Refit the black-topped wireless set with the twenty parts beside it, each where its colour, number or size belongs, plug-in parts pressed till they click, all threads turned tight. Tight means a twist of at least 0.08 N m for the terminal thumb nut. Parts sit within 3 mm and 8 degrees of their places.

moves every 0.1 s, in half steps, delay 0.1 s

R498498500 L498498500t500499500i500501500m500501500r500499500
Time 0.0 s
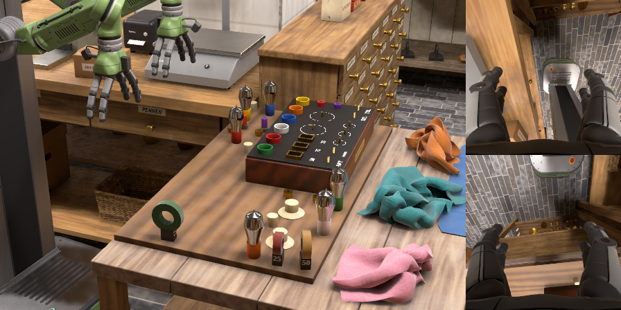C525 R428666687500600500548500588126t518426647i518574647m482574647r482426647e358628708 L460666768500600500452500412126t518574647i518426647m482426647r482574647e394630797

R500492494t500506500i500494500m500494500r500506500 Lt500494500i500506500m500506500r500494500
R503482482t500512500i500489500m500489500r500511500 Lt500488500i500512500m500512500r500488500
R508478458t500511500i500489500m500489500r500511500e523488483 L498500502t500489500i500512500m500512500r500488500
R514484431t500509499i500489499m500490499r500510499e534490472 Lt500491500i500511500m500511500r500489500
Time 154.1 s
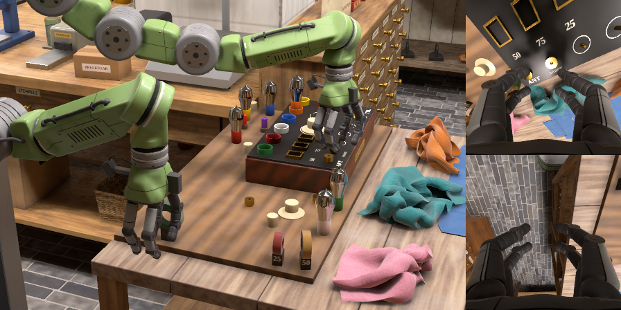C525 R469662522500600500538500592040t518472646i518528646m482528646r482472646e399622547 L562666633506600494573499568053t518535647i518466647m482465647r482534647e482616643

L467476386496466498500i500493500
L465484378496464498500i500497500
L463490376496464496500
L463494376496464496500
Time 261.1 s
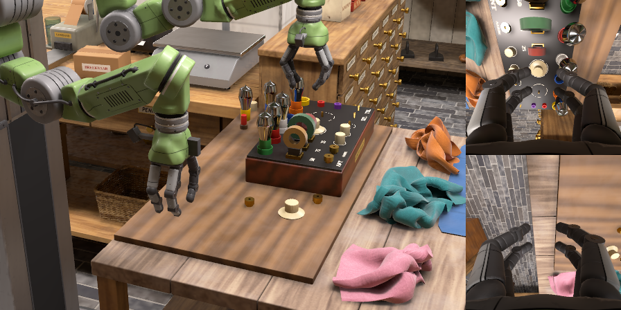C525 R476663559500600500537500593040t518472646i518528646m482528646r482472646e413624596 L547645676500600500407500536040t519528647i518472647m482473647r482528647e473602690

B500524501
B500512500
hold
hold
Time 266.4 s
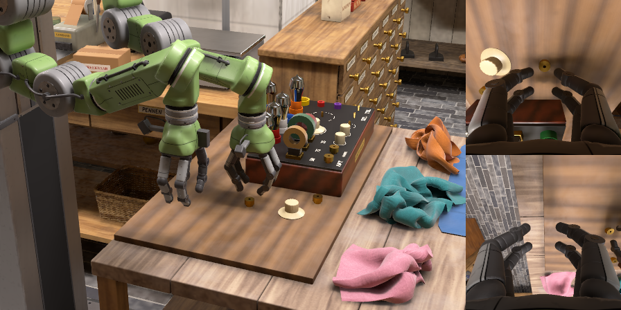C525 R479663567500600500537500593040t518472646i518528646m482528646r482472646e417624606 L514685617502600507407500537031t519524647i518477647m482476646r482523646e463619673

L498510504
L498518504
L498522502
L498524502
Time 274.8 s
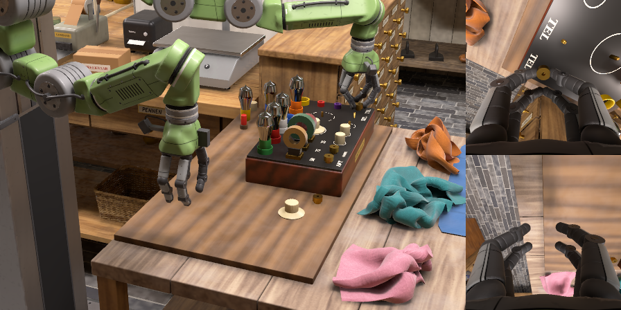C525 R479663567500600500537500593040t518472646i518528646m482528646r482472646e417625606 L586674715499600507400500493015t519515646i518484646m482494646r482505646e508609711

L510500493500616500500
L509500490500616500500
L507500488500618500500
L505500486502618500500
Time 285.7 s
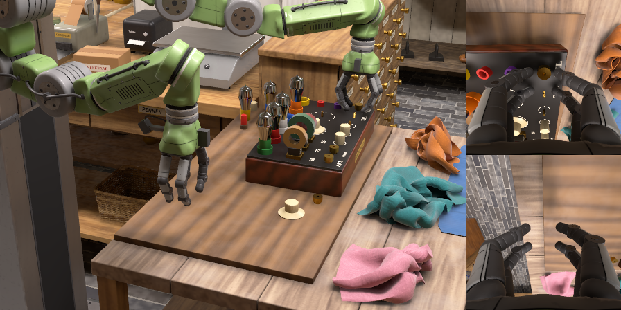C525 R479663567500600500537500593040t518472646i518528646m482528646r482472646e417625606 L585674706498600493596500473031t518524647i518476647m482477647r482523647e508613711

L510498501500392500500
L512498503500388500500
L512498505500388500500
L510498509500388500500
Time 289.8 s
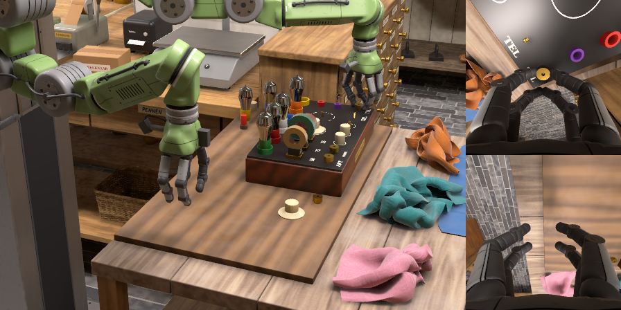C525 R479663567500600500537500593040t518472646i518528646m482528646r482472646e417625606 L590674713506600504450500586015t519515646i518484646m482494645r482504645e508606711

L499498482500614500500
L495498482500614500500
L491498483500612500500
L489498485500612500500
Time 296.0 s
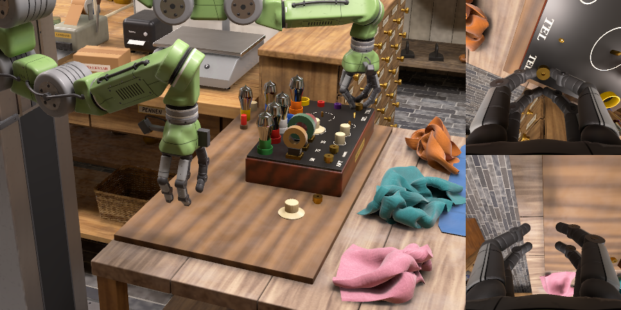C525 R479663567500600500537500593040t518472646i518528646m482528646r482472646e417625606 L585674715499600507400500490015t519515646i518484646m482494645r482505645e508606711

L498496500500514500500r500482490
L502498500500540500500i500520491
L506498498500570500500
L508498496500594500500
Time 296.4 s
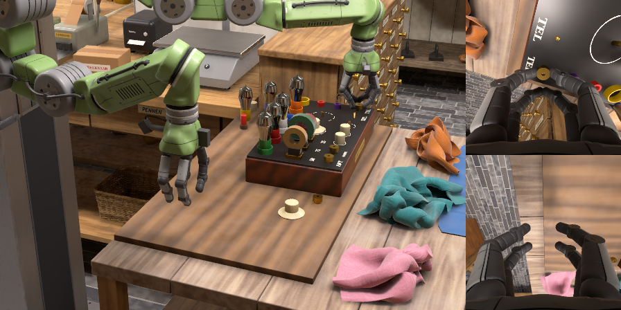C525 R479663567500600500537500593040t518472646i518528646m482528646r482472646e417625606 L586674715501600507401500517015t519515646i518484646m482494645r482505645e508607711

L510498493500606500500
L509496490500612498500
L507498486500614498500
L505498484500614500500
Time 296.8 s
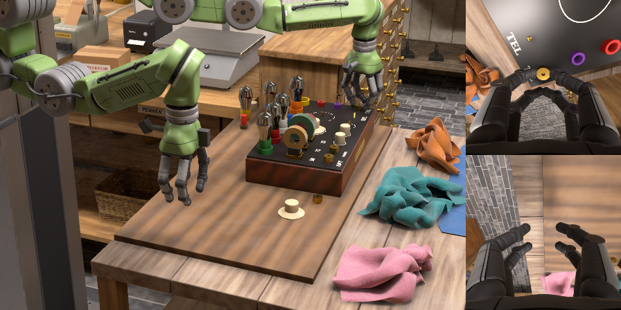C525 R479663567500600500537500593040t518472646i518528646m482528646r482472646e417625606 L589674713506600504442500581015t519515646i518484646m482494645r482505645e508611711

L501496484502612500500
L499496484500612500500
L495498484500614500500
L491496483500614500500
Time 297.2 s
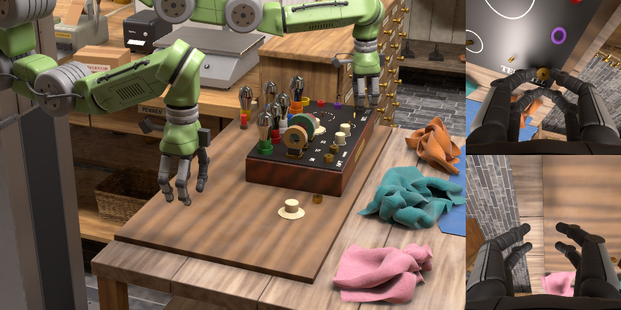C525 R479663567500600500537500593040t518472646i518528646m482528646r482472646e417625606 L590675710507600499518500598015t519515646i518484646m482494645r482505645e508612711

L487496483500612500500
L487498485500612500500
L483498489500612500500
L481496491500612500500
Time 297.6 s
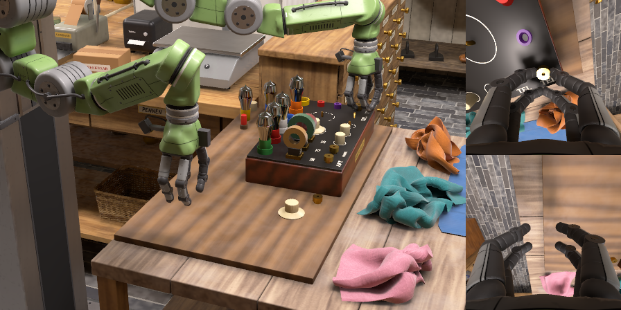C525 R479663567500600500537500593040t518472646i518528646m482528646r482472646e417625606 L588674707504600494583500555015t519515646i518484646m482494645r482505645e508613711

L480498495500612500500
L478496497500614500500
L480496501500604500500
L482498503500586500500
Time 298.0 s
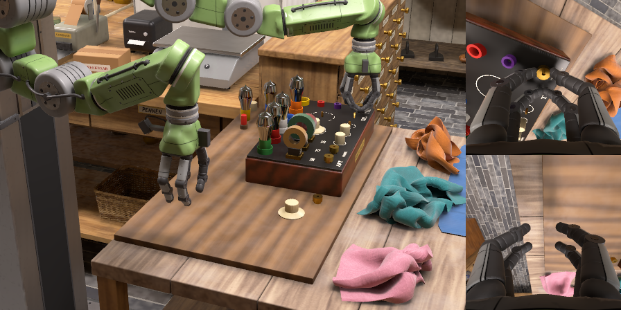C525 R479663567500600500537500593040t518472646i518528646m482528646r482472646e417625606 L585674706499600493599500488015t519515646i518484646m482494645r482505645e508614711

L486496501500558500500
L492496502500528500500
hold
hold
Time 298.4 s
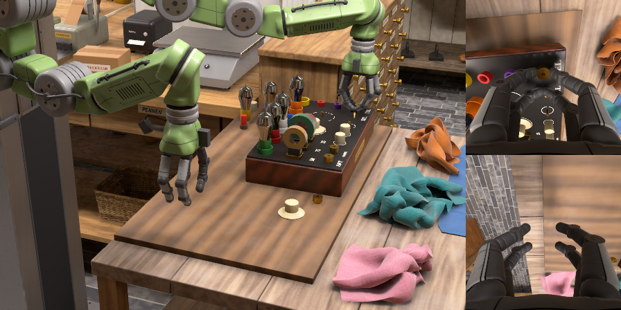C525 R479663567500600500537500593040t518472646i518528646m482528646r482472646e417625606 L584675707497600493589500454015t519515646i518484646m482494645r482505645e508614711

hold
Lt500493497i500510496m500510495r500491495
Lt500501500i500501500m500501500r500499500
Li500499500m500499500r500501500
Lt500501500i500498500m500498500r500501500
Lt500501500i500498500m500498500r500502500
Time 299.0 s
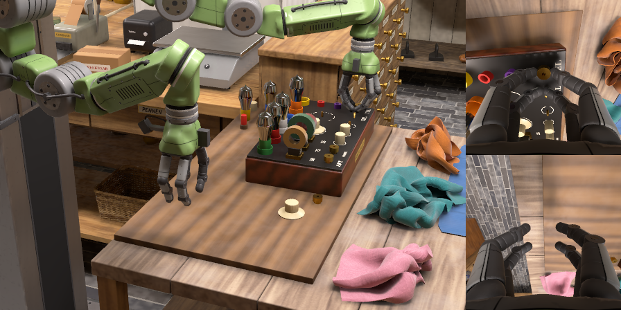C525 R479663567500600500537500593040t518472646i518528646m482528646r482472646e417625606 L584674707497600494589500455019t519517647i518483646m482492646r482507646e508614711

Lt500502500i500497500m500498500r500502500
Lt500509499i500492500m500487500r500513500
Lt500507500i500494500m500486501r500515501
Lt499504500i500497500
Lt499499500
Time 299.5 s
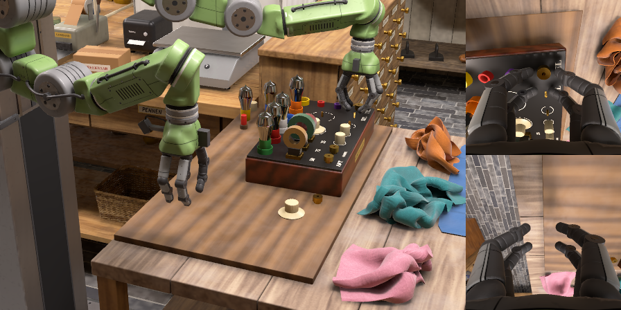C525 R479663567500600500537500593040t518472646i518528646m482528646r482472646e417625606 L584674707497600494589500455033t519525646i518476646m482480646r482520646e508614711

L498498498500486500500m500497500r500503500
L500494498500460500500t500499500
L506492496500430498500e498500498
L510496499500406500500e498500498
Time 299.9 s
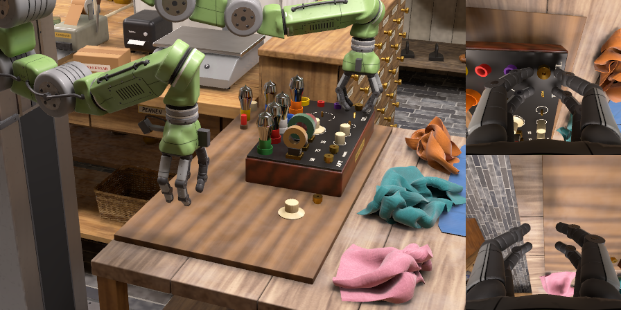C525 R479663567500600500537500593040t518472646i518528646m482528646r482472646e417625606 L585674706498600493596500472031t518524646i518476646m482477646r482523647e508614711

L510498501500394500500e502496498
L512496503500388500500e502494498
L510498505500386500500
L510498509500386500500
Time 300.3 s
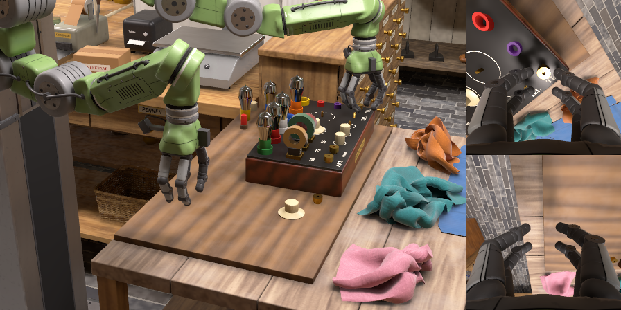C525 R479663567500600500537500593040t518472646i518528646m482528646r482472646e417625606 L588674707504600494584500555031t518524646i518476646m482477646r482523647e508613711

L507498512500388500500
L505498514500388498500
L501498514500388498500
L497496514500388500500
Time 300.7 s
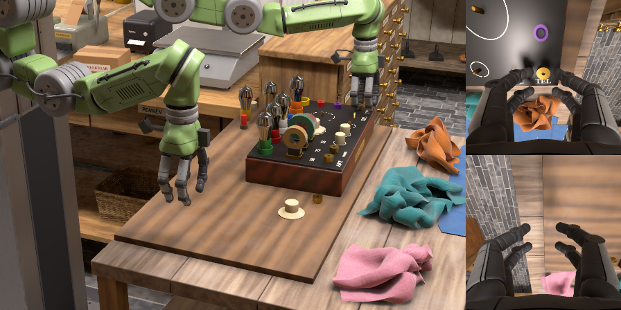C525 R479663567500600500537500593040t518472646i518528646m482528646r482472646e417625606 L590674709507600498528500596031t518524646i518476646m482477646r482523647e508612711

L495498516500388500500e502490498
L493498516500386500500e500492500
L489498513500386500500
L487496511500388500500
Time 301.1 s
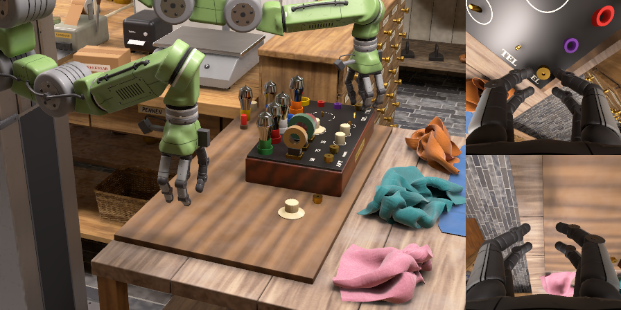C525 R479663567500600500537500593040t518472646i518528646m482528646r482472646e417625606 L590674713506600504450500587031t518524646i518476646m482477646r482523647e508611711

L483498509500388500500
L482500507500388498500
L482500505500396498500
L484500503500414500500
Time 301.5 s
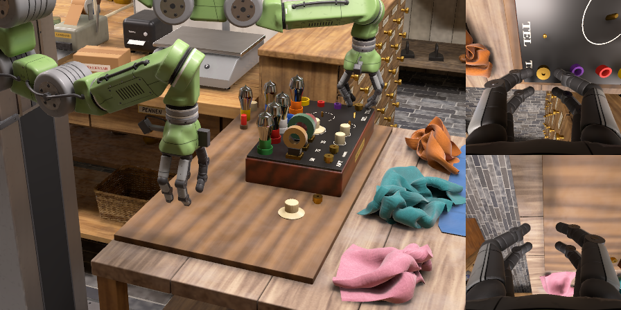C525 R479663567500600500537500593040t518472646i518528646m482528646r482472646e417625606 L586674715501600507401500517031t518524646i518476646m482477646r482523647e508607711

L488498501500442500500t500496500i500504500m500505500r500495500e502490500
L494498500500472500500e500498500
Lt500496500i500504500r500495500
Lt500496500i500504500m500505500r500495500
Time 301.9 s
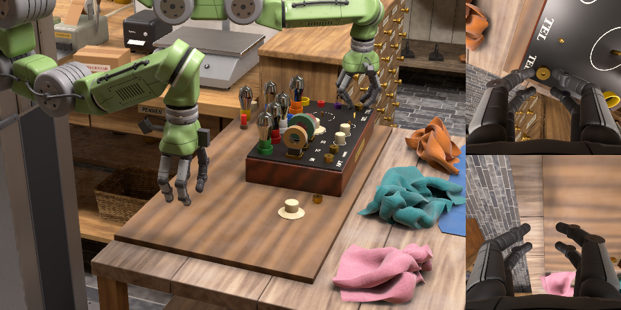C525 R479663567500600500537500593040t518472646i518528646m482528646r482472646e417625606 L586674715499600507401500490024t518520646i518480646m482481646r482519647e508606711

L494498500500500500500t500496500i500504500m500505500r500495500
Lt500496500i500504500m500505500r500495500
L496498500t500501500i500499500m500505500r500495500
Lm500505500r500495500
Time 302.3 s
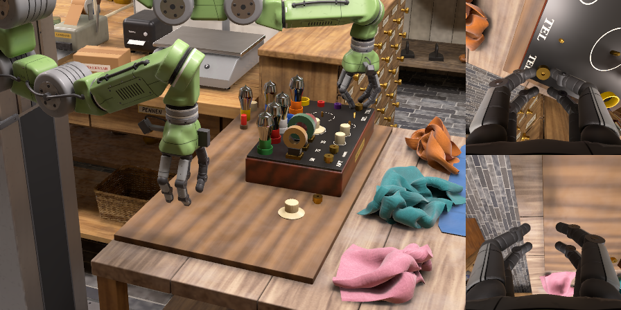C525 R479663567500600500537500593040t518472646i518528646m482528646r482472646e417625606 L585674715499600507401500490019t518517647i518482647m482486647r482513647e508606711

Lm500505500r500495500
Lm500505500r500495500
Lm500505500r500495500
Lm500505500r500495500
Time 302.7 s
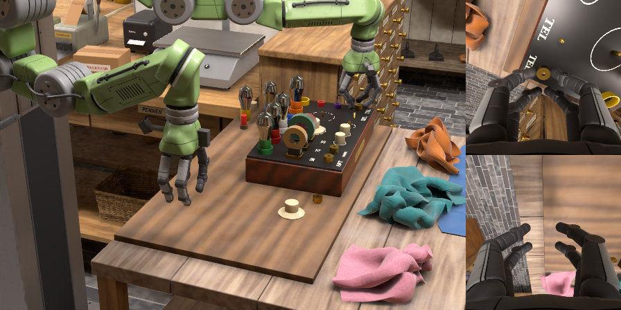C525 R479663567500600500537500593040t518472646i518528646m482528646r482472646e417625606 L585674715499600507401500490022t518519647i518481646m482492647r482508647e508606711

Lt500496499i500506499m500505498r500495498
Lt500488496i500517494m500515492r500485492
Lt500496500i500500501m500503499r500497499
Lt500496499i500507498m500508497r500491497
Lt500489495i500517493m500518491r500481491
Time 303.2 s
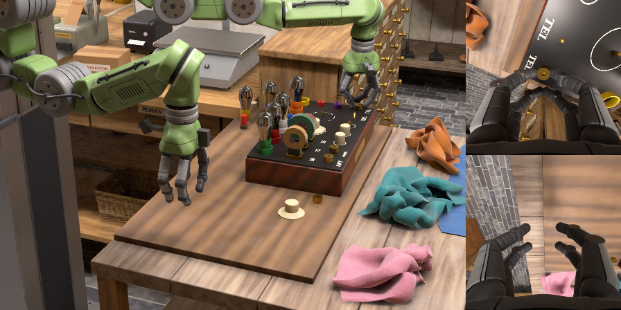C525 R479663567500600500537500593040t518472646i518528646m482528646r482472646e417625606 L585674715499600507401500490018t518516647i518482647m482494647r482506647e508606711

Lt500482491i500528486m500528483r500472483
L498498500500514500500i500527487
L502498500500540500500t500483492r500473483
L506498498500570500500
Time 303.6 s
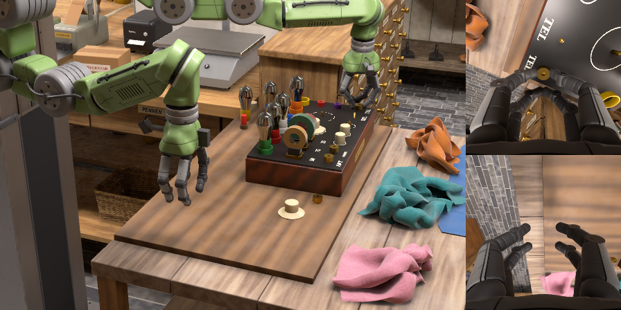C525 R479663567500600500537500593040t518472646i518528646m482528646r482472646e417625606 L586674715499600507400500493015t518515646i518484646m482495646r482505646e508606711

L508496496500594500500
L510496493500608500500
L509498490500612500500
L507496488500614500500
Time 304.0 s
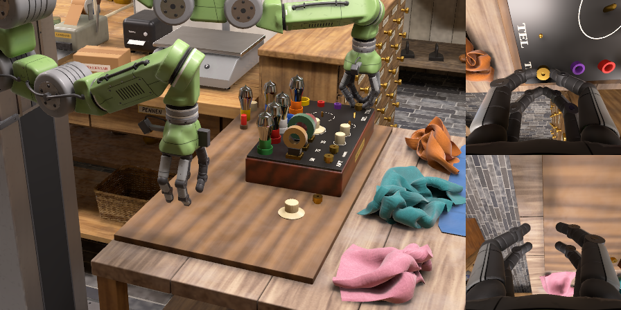C525 R479663567500600500537500593040t518472646i518528646m482528646r482472646e417625606 L588674714504600506420499560015t518515646i518484646m482495646r482505646e508610711

L505496486500612500500
L501496484500612500500
L499496484500614500500
L495498484500614500500
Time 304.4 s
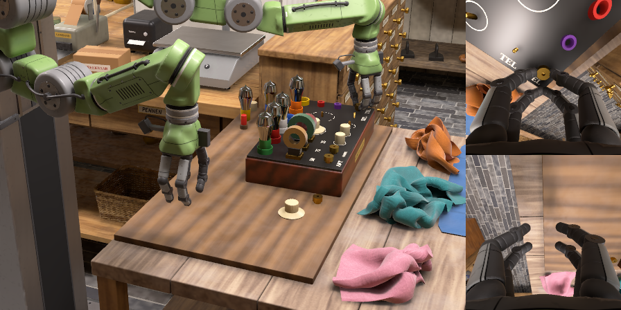C525 R479663567500600500537500593040t518472646i518528646m482528646r482472646e417625606 L590675711507600501488499599015t518515646i518484646m482495646r482505646e508612711

L491496483500614500500
L489496485500612500500
L487496487500612500500
L483496489500612500500
